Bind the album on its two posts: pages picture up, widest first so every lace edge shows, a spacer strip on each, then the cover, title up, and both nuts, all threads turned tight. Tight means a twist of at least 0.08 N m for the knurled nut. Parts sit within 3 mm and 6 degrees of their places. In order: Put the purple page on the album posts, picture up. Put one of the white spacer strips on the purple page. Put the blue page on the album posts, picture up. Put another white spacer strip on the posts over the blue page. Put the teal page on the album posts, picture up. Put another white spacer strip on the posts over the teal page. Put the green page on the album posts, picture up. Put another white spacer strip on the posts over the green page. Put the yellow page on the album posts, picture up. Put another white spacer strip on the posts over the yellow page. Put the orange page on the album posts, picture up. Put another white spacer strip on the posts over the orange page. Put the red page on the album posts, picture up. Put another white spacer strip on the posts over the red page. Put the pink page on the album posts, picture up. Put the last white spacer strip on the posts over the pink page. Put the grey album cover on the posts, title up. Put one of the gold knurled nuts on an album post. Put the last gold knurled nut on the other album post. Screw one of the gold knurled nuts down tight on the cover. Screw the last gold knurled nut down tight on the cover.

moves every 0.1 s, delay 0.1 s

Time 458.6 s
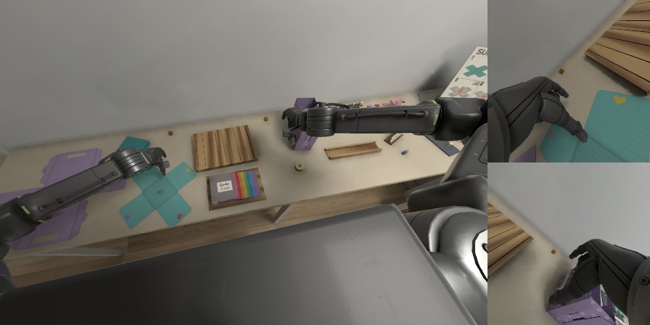C561 R540620352499599517483483597049t513497604i513580605m506536563r492534555l482532550e611555294 L421646329500600500519500402044t512500605i512424605m505463562r492466555l482467550e379582248 E488560

R487524550488509489500t500513500i500487500e448498548 L488490551t500498499i500512500
R486527555488508490500t500512500i500487500e442500546 L487489555t500498498
R485529558490505493500t500507500i500495500 L487489557t500494499i500505500
R486530559492502498500t500504500i500495500 L487492558t500491500i500502500
R487531559496498503500t500502500 L488497559t500494500
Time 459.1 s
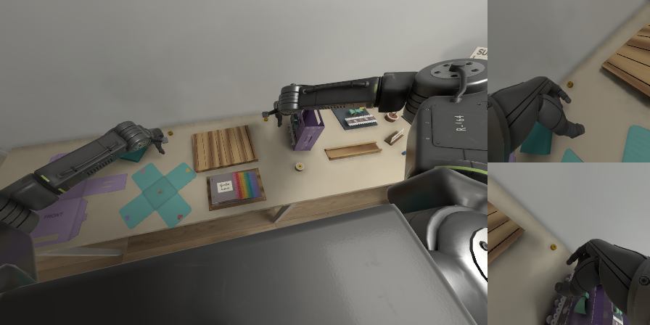C561 R535631373514599499492502600024t513514604i513565605m506536563r492534555l482532550e592554311 L416643350500600499519499402030t512493605i512436605m505463562r492466555l482467550e385582259 E488560

R488532558500494508500t500500499 L488502557i501506499
R490532553502491511500t500506499i500493499m500500498r500500499l500501499 L490510550i500501500e535502541
R492531546504490512500t500501500i500498500m499500500r499500500e465531508 L491516540t500499500
R496528531504492509500t500506500i500494499m500500499r500500499l500500499 L494519525t500494499i500503499
R499524516t500498501i500503501m500500501r500500501l500500501 L497518512t500498500i500499500
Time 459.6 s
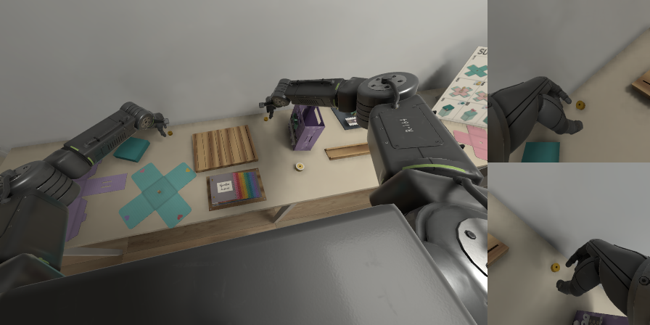C561 R530645395503600497483503598018t513518604i513559605m505536562r491534555l482533549e575565318 L412645371501600499519499402024t513487605i513438605m505463562r492466555l482467550e398583275 E488560

R500516505 L499514503t500497500
hold
Ri500502500
hold
hold
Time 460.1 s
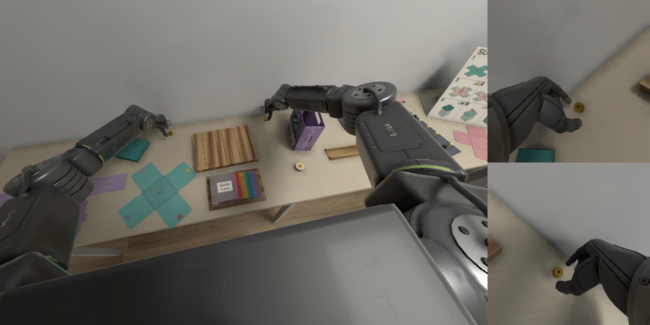C561 R530650398500600500480500598021t513516605i513562606m505536562r492534556l482533550e570570318 L411650373500600500519500402021t513484605i513438605m505463562r492466555l482467550e402585279 E488560

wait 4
R501499498
hold
hold
hold
R499504501 L500504503
R498509504 L499509508500499500500
R498514505 L499514511
R499515504 L499515510
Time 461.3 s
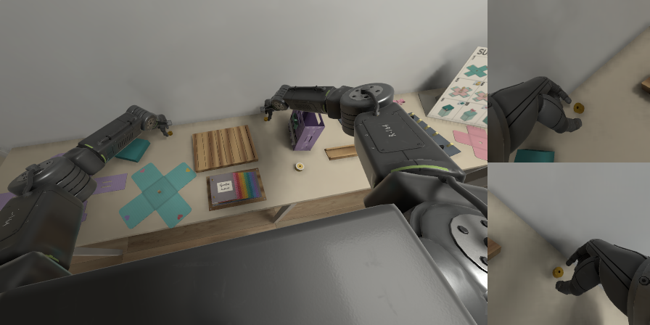C561 R530651399500600500480500598021t513516605i513563606m505536562r492534556l482533550e569571319 L411651374500600500520500402021t513484605i513438605m505463562r492466555l482467550e404585280 E488560

R499514502 L500514506
R500511500501501500500 L500512501
hold
R500503498 L500504498
hold
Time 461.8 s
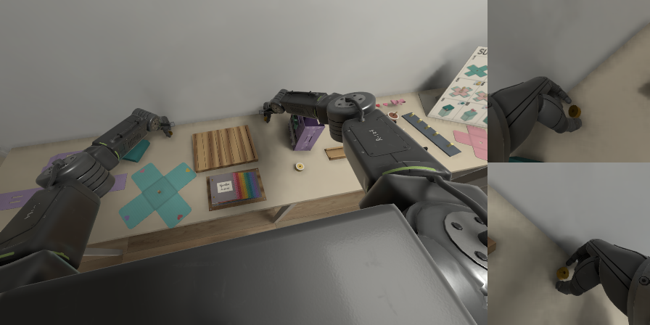C561 R529657400500600500480500598021t513516605i513563606m505536562r492534556l482533550e564576318 L411657377500600500520500402021t513484605i513438605m505463562r492466555l482467550e411587283 E488560

hold
hold
Rt500504500i500497500 Lt500497500i500502500
Rt500506500i500495500 Lt500495500i500505500
Rt500506500i500495500
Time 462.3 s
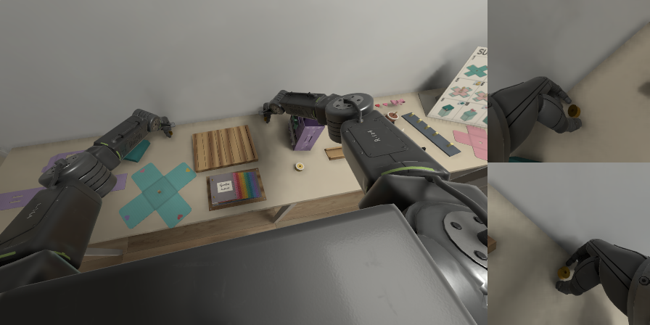C561 R529657400500600500481500598019t513517605i513562606m505536562r492534556l482533550e563577318 L411657378500600500520500402020t512483605i513438605m505463562r492466555l482467550e412587284 E488560

Rt500506500i500494500 Lt500495500i500505500
Rt500505500i500494500 Lt500495500i500505500
Rt500505500i500494500 Lt500495500i500505500
Rt500505500i500494500 Lt500495500i500506500
Rt500504499i500495499r500500499 Lt500495500i500506500
